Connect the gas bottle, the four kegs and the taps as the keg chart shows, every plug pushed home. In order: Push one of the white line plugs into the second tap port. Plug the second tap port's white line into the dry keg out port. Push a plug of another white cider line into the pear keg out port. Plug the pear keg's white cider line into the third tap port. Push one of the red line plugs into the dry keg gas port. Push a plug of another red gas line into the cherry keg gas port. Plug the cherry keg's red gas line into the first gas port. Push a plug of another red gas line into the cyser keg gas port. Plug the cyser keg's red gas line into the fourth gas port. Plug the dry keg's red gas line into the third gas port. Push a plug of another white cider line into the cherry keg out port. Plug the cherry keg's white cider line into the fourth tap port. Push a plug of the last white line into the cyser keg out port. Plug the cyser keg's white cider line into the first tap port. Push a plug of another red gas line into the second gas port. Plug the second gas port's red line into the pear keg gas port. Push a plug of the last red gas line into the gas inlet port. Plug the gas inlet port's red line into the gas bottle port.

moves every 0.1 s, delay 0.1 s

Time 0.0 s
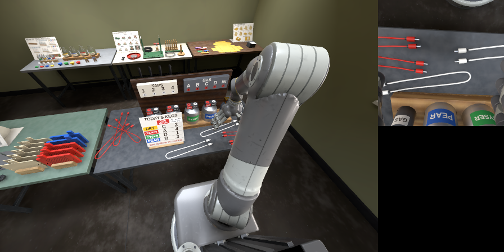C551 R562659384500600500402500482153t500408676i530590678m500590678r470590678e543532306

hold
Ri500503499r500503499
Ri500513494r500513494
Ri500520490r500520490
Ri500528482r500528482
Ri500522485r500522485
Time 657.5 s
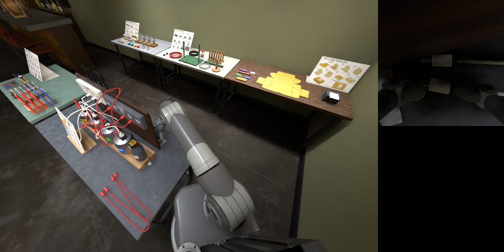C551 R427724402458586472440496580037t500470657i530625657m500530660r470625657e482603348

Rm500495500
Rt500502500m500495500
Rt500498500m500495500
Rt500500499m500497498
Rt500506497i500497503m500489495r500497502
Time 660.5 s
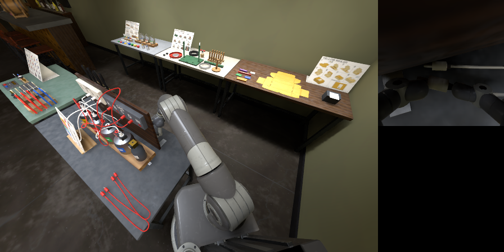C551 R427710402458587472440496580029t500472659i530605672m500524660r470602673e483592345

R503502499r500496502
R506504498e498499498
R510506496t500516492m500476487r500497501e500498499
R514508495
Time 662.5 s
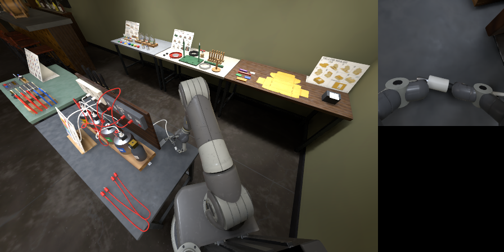C551 R476719371458587473440496580029t500472659i530605672m500524660r470595676e505571345

R510500491e501497498
R506501494
R503505497
R501509499
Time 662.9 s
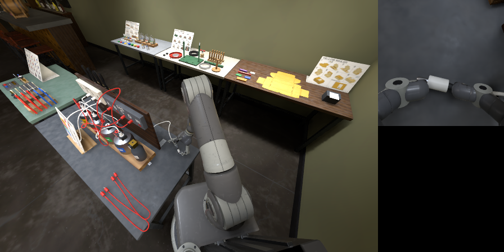C551 R480719367458586473440496580029t500472659i530605672m500524660r470595676e506569345

R500510500
R500508501i500503498
R500507501t500511494i500505496m500482491r500505497
Rt500501498i500510493m500496497r500517490
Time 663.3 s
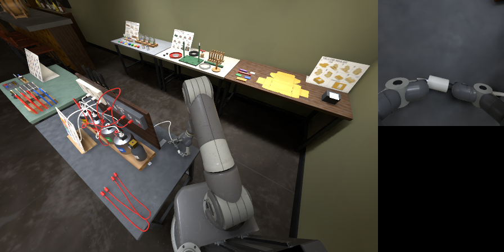C551 R480722368457587474440494580029t500472659i530605672m500524660r470597675e507571347

Rt500494501i500517487m500506500r500523485
Rt500493501i500517487m500508500r500516490
Rt500494500i500510491m500509501r500514490
Rt500497499i500507493m500505501
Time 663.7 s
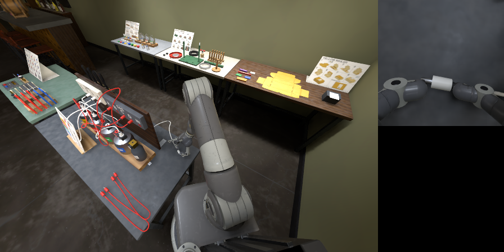C551 R480723367458587473440495580035t500469659i530618663m500527659r470618663e506572347

Ri500504496m500501500
hold
hold
R500499499
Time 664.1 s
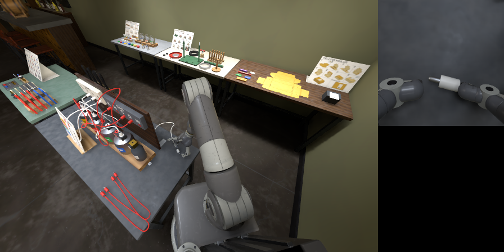C551 R480723367458587472440496580043t500466658i530624657m500532660r470625657e506573347

R500494499
R500488500
R500479501
R500471501
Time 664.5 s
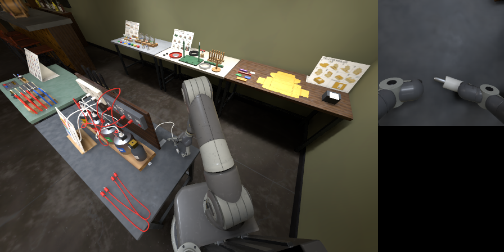C551 R480721367458586472440496580043t500466658i530625656m500532660r470625657e506571346

R501467500
R500469499
R500481500
hold
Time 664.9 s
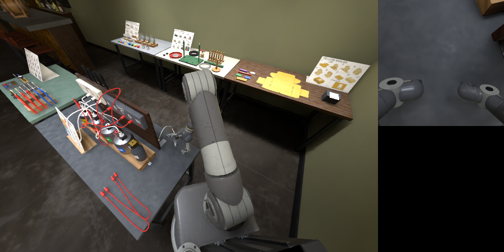C551 R480706367458587473440496580043t500466658i530625656m500532660r470625657e507559338

hold
hold
hold
hold
